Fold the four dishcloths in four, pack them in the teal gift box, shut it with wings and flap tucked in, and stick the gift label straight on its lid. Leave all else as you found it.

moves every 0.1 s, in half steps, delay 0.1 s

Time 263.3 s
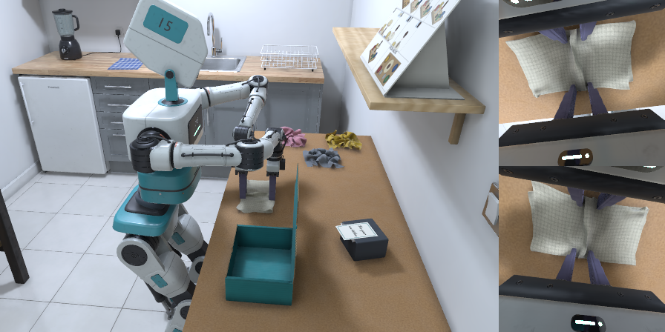C527 R528714600500600500508500600029e506632530 L499714602500600500492500400029e513622672

hold
L500506500500500500497
hold
hold
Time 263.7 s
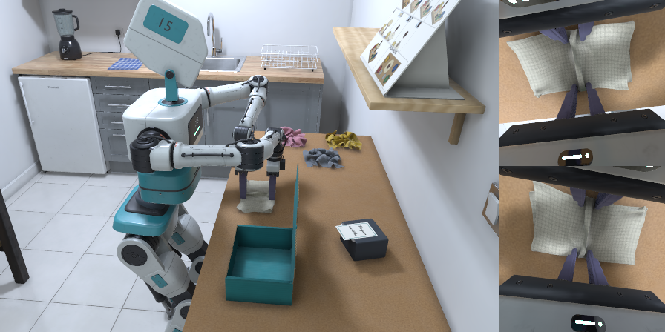C527 R528714600500600500508500600026e506632529 L499714602501600500492500400023e513622672

hold
R501504498498502499496 L501506503502500501497
L501506503500500500496
R501504498500500500500
hold
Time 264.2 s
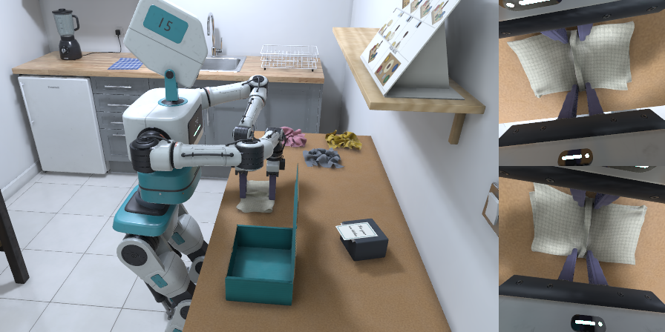C527 R528714600500600500509500600022e506632530 L499714602501600500492500400020e513622672

L499506502501500503500
R501504498498500499496 L499506502501500503497
hold
R500504500500500500497
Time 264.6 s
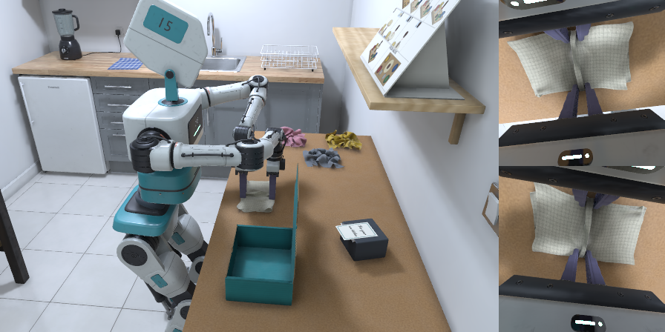C527 R528714600500600500508500600019e506632529 L499714602500600500492500400018e513622672

L501506503500500500496
R499504497500500500497
hold
L499506502502500501500
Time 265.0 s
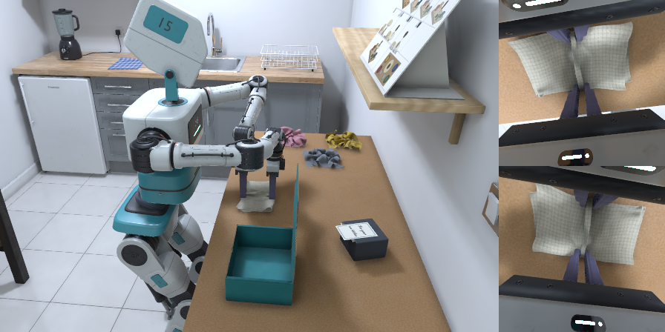C527 R528714600500600500508500600014e506632529 L499714602501600499492499400015e513622672

R501504498499500502497 L499506502502500501495
hold
hold
hold
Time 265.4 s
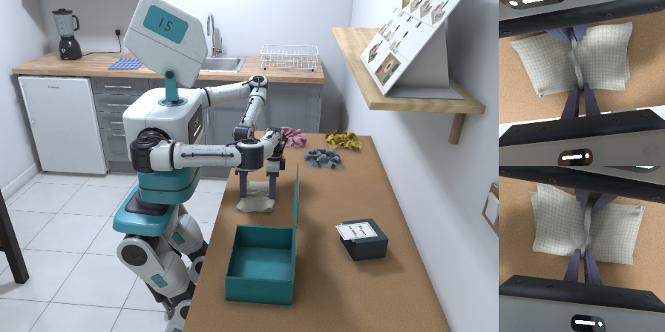C527 R528714600500600500508500600012e506632529 L499714602501600500492500400012e513622672

R501504498498500499496 L499506502502500501495
hold
hold
R500504500500500500500
L498504503499500502494
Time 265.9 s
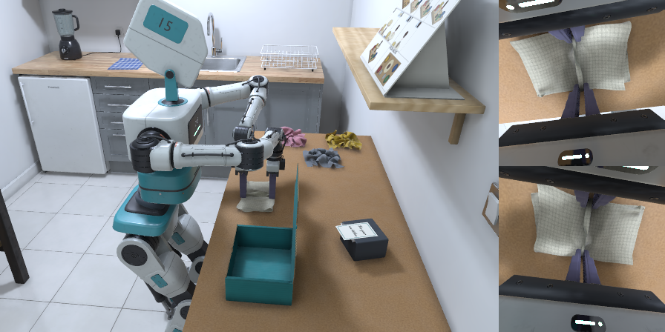C527 R528714600500600500508500600007e506632530 L499714602501600500492500400011e513622671

R501502498
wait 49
L499504502
hold
hold
R500494500 L498494503
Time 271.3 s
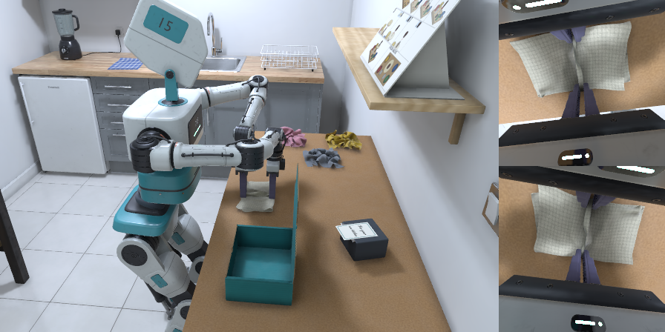C527 R528714600500600500508500600007e506632529 L499713602500600499492499400011e513622672

R500484500 L498486503
R502474501500500500495 L499476502
R500468500 L500468500
R501462498 L500464500
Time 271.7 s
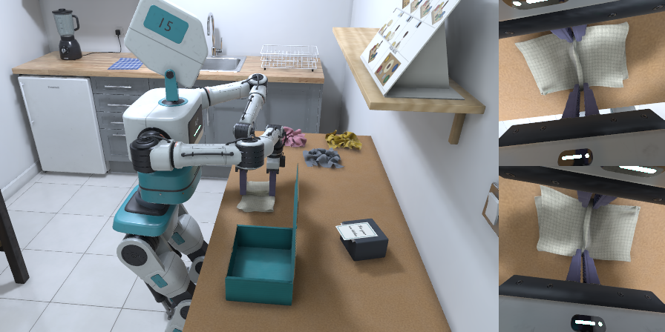C527 R528710600500600500508500600006e506631529 L499710602500600500492500400010e512620673

R500460500 L500460500
R500460500 L500458500
R500458500 L500458500
R501454498 L500456500
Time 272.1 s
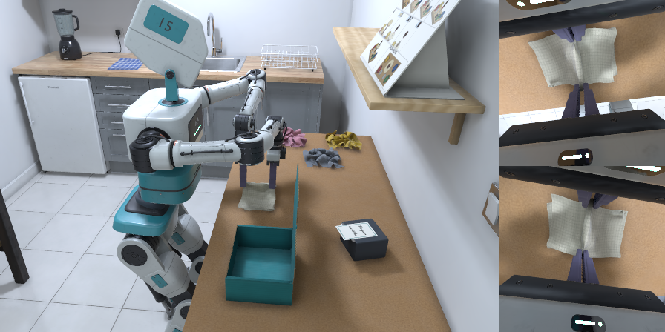C527 R528701600500600500508500600004e506626528 L499701602500600500492500400010e511616674

R501450498500502500500e498468496 L501452498500502500500e490468501
R500446496 L502446497502504501500
R501444494500504500500 L502442497502504501500
R504444490500506500500 L502444497500504500500
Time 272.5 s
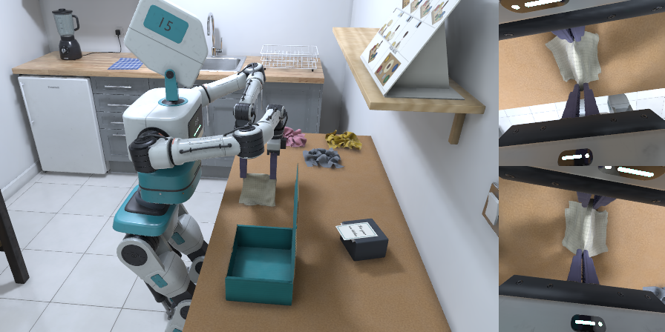C527 R528689599500600500510500600004e505620528 L499689602500600500490500400010e509609675

R504444490500506500500 L503446495500506500500
R503452488500506500500 L503452495500506500500
R503460488500506500500 L503460495500506500500
R502468485500508500500 L504468493500508500500
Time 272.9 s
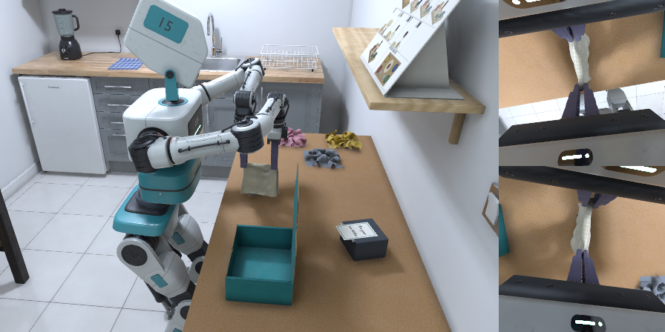C527 R529678597500600500514500599004e504615526 L500678601500600500486500401010e507604675

R503472483500510500500e496480488 L505474491500510500500
R505476477499512502500e494482482 L507476488500512500500
R503476472499514502500e495484478 L508476486500514500500
R505476465500516500500 L509476485500518500500
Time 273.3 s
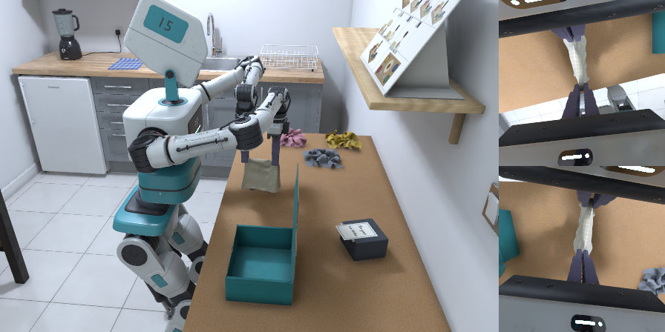C527 R529672592500600500522500597004e503611523 L501672599500600500478500402010e507602674

R504478463500518500500 L509476482500520500500
R503478460498522499500 L511478478500520500500
R504478455498524499500 L512480477500522500500
R505480454500524500500 L512480477500524500500
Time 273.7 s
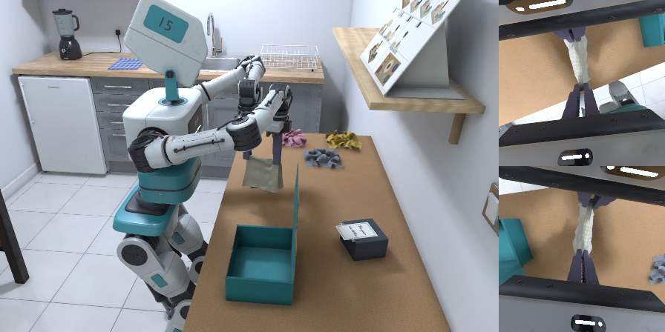C527 R530667584501600500537500593004e502608516 L503667594500600500464500407010e508601670

R503482453499524502500 L515480476501526498500
R501480452499526502500 L516482474501526498500
R501480452500526500500e483486459 L516484474500526500500
R501484452500526500500e482486461 L517484473500526500500e504494474
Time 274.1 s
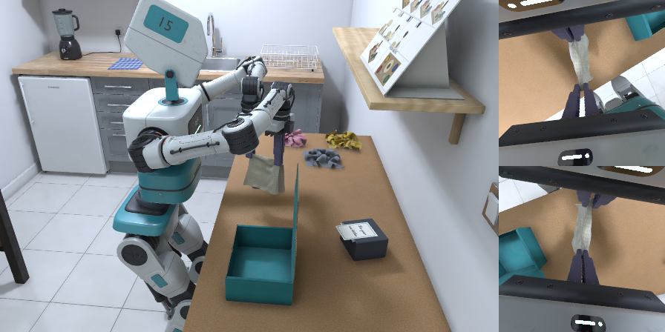C527 R531662573500600500554500584004e500607507 L506663589500600500446500416010e509600664

R501486452499526502500e482490461 L517484473500524500500
R501486452499526502500 L517486473498524499500
R500486453500524500500 L517488473498524499500
R498488457498524499500 L517488473500524500500
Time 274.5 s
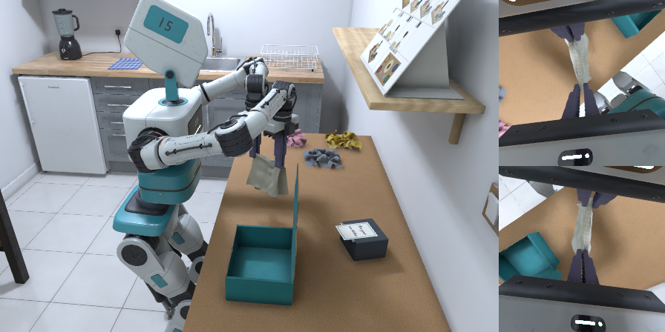C527 R531659563500600500569500572004e496604499 L510659583500600500431500428010e510600659

R497490458498522499500 L516488474500522500500
R499490464499520502500 L515490476500520500500
R498492468499520502500 L515492479500518500500
R499494471500518500500 L511494481498516499500
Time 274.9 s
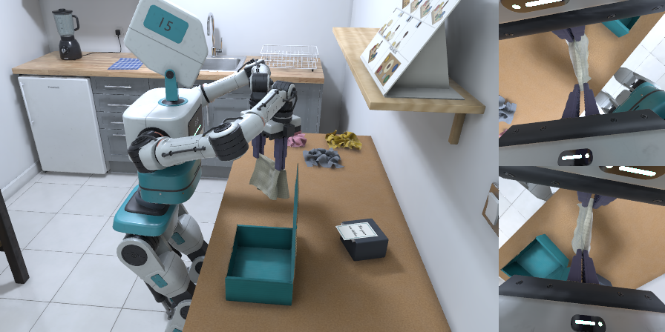C527 R531657554500600500580500560004e493604492 L513657578499600500420500440010e511600653

R500496474500514500500 L510496483498514499500
R498496480500510500500 L508496486501512498500
R499498486500508500500 L506498490501508498500
R500498493 L503500495500504500500
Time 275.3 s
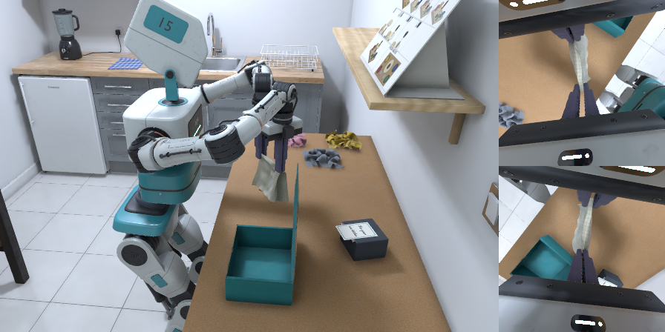C527 R531656549500600500586500552004e490604488 L515656574500600500414500449010e512601649

R499500497500502500500
R500500500
hold
L500500500
